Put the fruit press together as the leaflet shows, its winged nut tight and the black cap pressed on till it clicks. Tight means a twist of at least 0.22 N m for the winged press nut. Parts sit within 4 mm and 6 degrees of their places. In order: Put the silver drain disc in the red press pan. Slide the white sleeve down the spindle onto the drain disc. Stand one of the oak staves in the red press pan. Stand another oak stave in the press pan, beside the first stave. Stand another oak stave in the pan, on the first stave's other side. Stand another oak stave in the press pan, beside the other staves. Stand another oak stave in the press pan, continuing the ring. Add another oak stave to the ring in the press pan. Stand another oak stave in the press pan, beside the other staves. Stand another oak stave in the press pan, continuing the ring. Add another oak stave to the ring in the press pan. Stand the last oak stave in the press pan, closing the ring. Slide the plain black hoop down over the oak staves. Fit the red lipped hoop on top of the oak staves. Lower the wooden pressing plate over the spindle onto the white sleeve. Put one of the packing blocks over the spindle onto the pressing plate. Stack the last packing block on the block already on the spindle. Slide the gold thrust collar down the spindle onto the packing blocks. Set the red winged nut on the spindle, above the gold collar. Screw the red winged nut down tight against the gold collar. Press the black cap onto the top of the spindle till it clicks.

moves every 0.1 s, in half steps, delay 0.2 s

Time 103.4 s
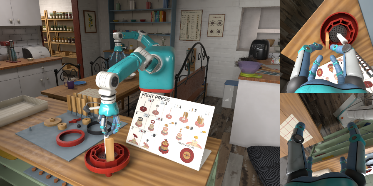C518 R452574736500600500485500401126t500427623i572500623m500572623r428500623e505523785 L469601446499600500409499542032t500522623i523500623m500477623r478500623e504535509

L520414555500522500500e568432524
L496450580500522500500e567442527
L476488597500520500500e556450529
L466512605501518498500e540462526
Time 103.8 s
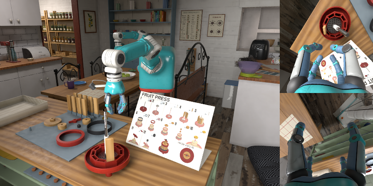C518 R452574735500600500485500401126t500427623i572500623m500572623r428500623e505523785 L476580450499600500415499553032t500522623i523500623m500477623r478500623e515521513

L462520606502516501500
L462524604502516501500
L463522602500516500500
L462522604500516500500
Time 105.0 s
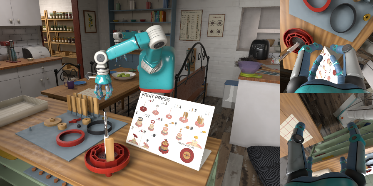C518 R452574736500600500485500401126t500427623i572500623m500572623r428500623e505523785 L453589516500600500442500581032t500522623i523500623m500477623r478500623e520512519

L464524604502516501500
L465524602500516500500
L463522602500514500500
L463520602502514501500e399606496
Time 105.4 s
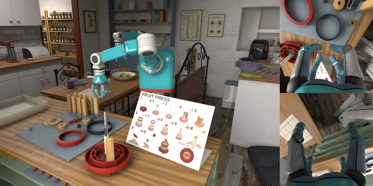C518 R452574736500600500485500401126t500427623i572500623m500572623r428500623e505523785 L444594538500600500452500588032t500522623i523500623m500477623r478500623e508522514

L462522604502516501500
L462522606500516500500
L465524602500516500500
L465524602500516500500
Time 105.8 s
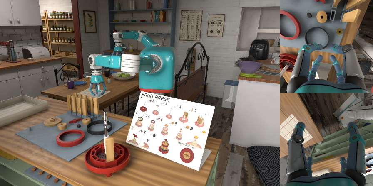C518 R452574735500600500485500401126t500427623i572500623m500572623r428500623e505523785 L435600563500600500464500593032t500522623i523500623m500477623r478500623e486545512

L466526598500516500500
L475536572502512501500
L489544540502506501500
L498528514
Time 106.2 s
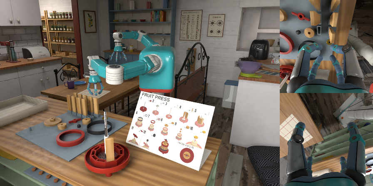C518 R452574736500600500485500401126t500427623i572500623m500572623r428500623e505523785 L426605584500600499476501597032t500522623i523500623m500477623r478500623e465560524

L501508504
hold
hold
hold
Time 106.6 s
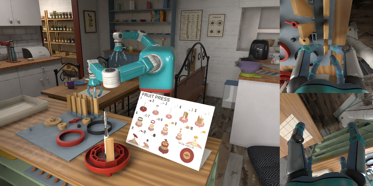C518 R452574735500600500485500401126t500427623i572500623m500572623r428500623e505523785 L424612590500600500478500598032t500522623i523500623m500477623r478500623e462565528

hold
L503512497500502500500
L504528495499504502500
L504530495
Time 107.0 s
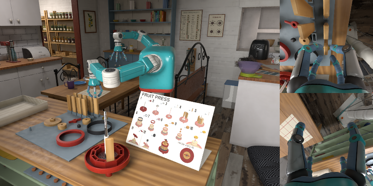C518 R452574735500600500485500401126t500427623i572500623m500572623r428500623e505523785 L424612590500600500478500598032t500522623i523500623m500477623r478500623e462565528

L502522499
L502512501
hold
hold
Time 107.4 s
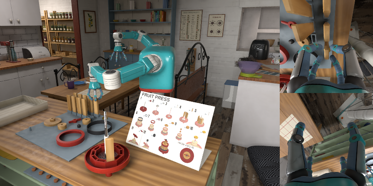C518 R452574735500600500485500401126t500427623i572500623m500572623r428500623e505523785 L425617589500600500480500598032t500522623i523500623m500477623r478500623e463568527

Lt500497501i495500500m500503501r504500500
Lt500496501m500504501
Lt500496500i495500500m500504500r505500500
Lt500494500i494500500m500506500r505500500
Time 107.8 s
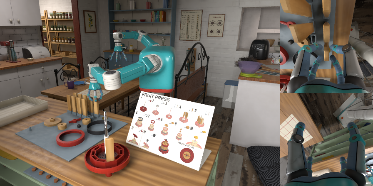C518 R452574736500600500485500401126t500427623i572500623m500572623r428500623e505523785 L425619589499600500480500598031t500522623i522500623m500478623r478500623e463568527

Lt500494500i494500500m500506500r505500500
Lt500495500i494500500m500505500r505500500
Lt500498499i497500499m500502499r501500499
Lt500493496i489500494m500510495r510500495
